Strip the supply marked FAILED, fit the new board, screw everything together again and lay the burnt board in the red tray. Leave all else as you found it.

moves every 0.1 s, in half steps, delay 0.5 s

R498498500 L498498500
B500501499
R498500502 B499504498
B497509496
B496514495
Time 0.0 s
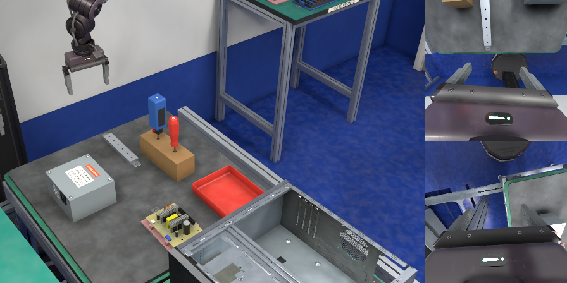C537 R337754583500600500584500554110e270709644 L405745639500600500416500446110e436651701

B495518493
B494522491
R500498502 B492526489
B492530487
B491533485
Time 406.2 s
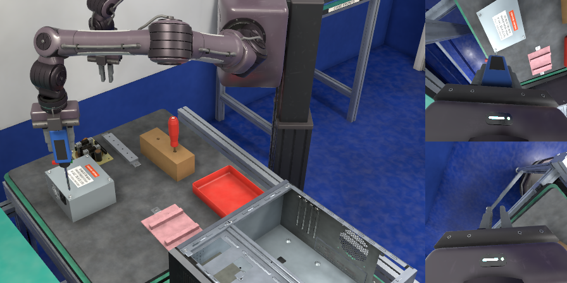C537 R410769690500600500599500484017e461673738 L406731544500600499599500514042e479648535

L504524502
L504518502
L502516502
L502514502
L504516502
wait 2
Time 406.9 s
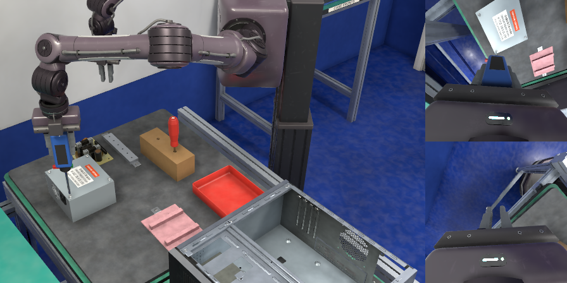C537 R410769690500600500599500484017e461673738 L406736544500600499599500513042e479650534

hold
hold
hold
hold
L502516500
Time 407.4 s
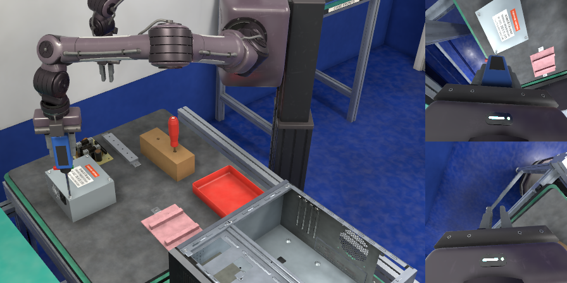C537 R411769691500600500599500484017e461673738 L406736544500600498599501513042e478651535

hold
hold
hold
hold
hold
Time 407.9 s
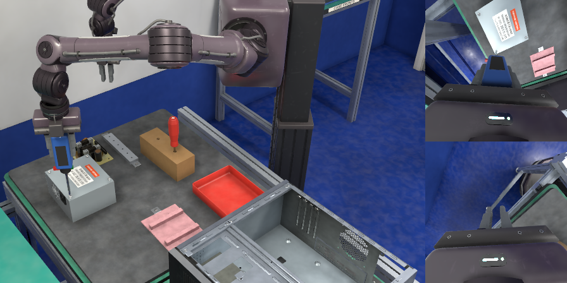C537 R411769691500600500599500484017e461673738 L406736544500600498599500513042e478651535

hold
hold
hold
hold
L504514500
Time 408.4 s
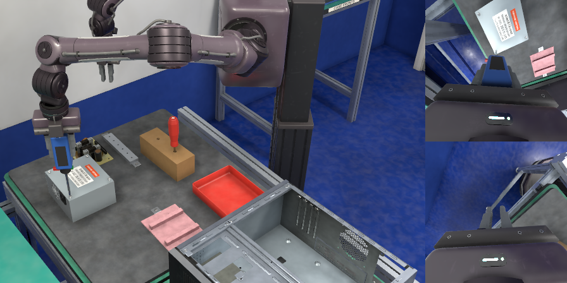C537 R410769691500600500599500484017e461673738 L405736544500600498599500513042e478651535

hold
hold
hold
hold
L502512500
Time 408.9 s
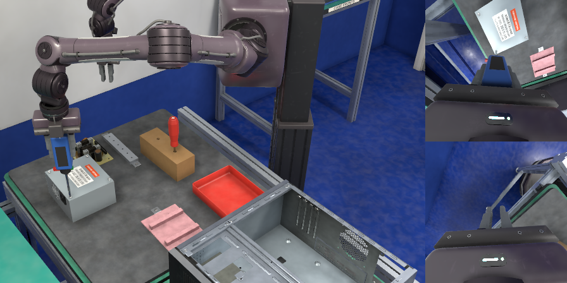C537 R410769691500600500599500484017e461673738 L405737544500600498599500513042e478651535

hold
hold
hold
hold
hold
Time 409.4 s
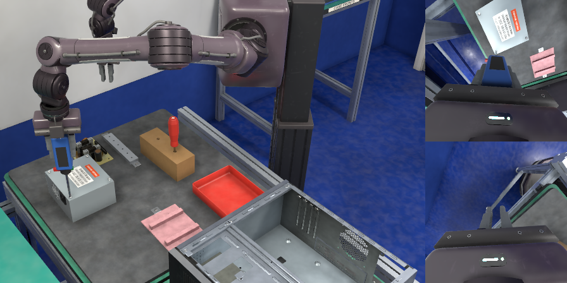C537 R411769691500600500599500484017e461673738 L406737544500600499599501515042e478651534

hold
hold
hold
hold
hold
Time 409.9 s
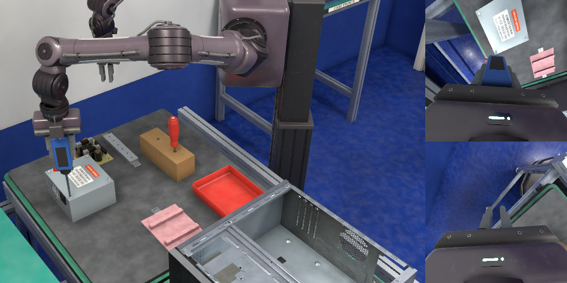C537 R410769691500600500599500484017e461673738 L405737544500600499599500515042e478651535

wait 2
L504506500
L504498500502502502500
L504496500502494502500
L504494500502486502500
L504484502500488500500
L508472506500498500500
L522470518500514500500
L542476533500528500500e522484492
L563480547500542500500e534484485
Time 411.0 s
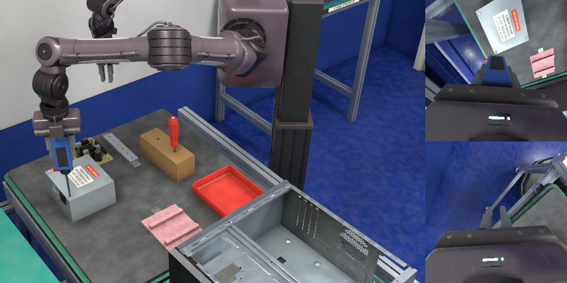C537 R410769690500600500599500484017e461673738 L406737544500600499598500518042e479651533

L577482555500552500500e538488479
L579486557500554500500e534494481
L571490553500550500500e526498484
L553498539500536500500e514500492
L532502524500522500500
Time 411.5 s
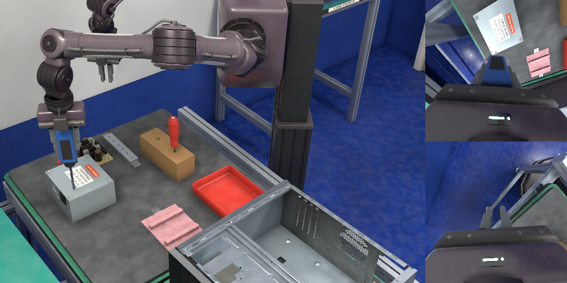C537 R410769690500600500599500484017e461673738 L411732549499600500600501506042e485648531

L516504512500510498500
hold
L502496502500500500500
hold
L504496502
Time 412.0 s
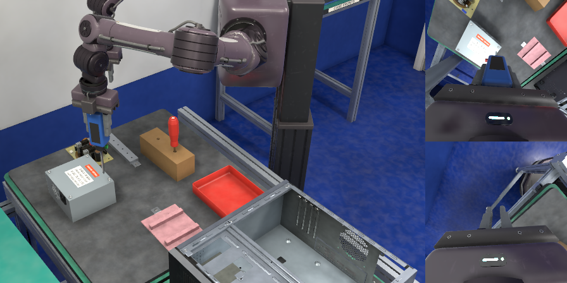C537 R410769691500600500599500484017e461673738 L429730562499600500594501465042e494648526

hold
hold
hold
hold
L504510502
